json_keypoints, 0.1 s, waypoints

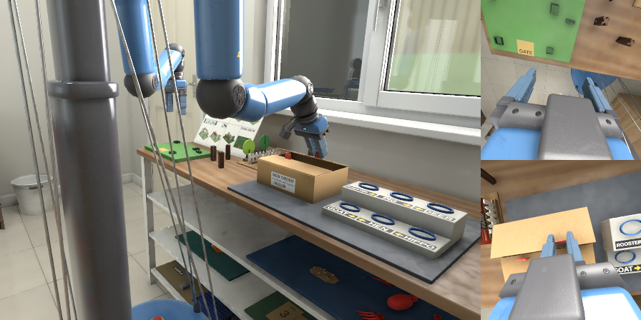R 510 -148 137, 52 0 -85, 0 -100 0, 24. L 346 450 210, 0 0 -100, 0 -100 0, 94. Base. Camera -309 -744 372, 62 74 -26, 77 -64 3
{"right": {"points": [447.3, -147.6, 239.4, 510.0, -125.9, 137.1, 509.9, -169.9, 137.1]}, "left": {"points": [345.6, 450.1, 330.1, 346.1, 393.4, 210.0, 346.1, 507.4, 210.3]}, "base": [0.0, 0.0, 0.000]}

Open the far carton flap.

{"right": {"points": [466.5, -147.5, 260.6, 529.4, -127.0, 158.4, 529.3, -168.3, 158.4]}, "left": {"points": [345.5, 450.0, 330.3, 346.0, 393.3, 210.2, 346.0, 507.3, 210.5]}, "base": [-0.2, 0.2, 0.000]}
